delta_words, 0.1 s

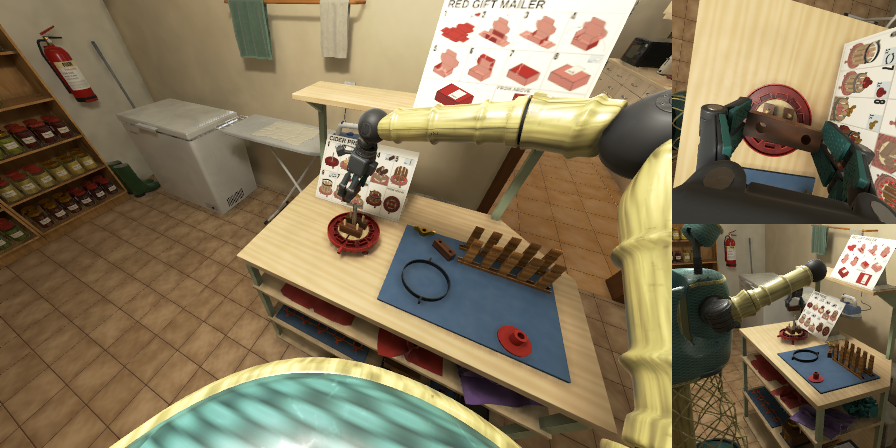R 55 469 663, -21 97 13, 52 -1 85, 87. Base. Camera 712, 0 69 72, 100 0 0

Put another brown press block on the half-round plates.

R left 9 down 42 ccw 3 tipleft 1 close 10 B500500500
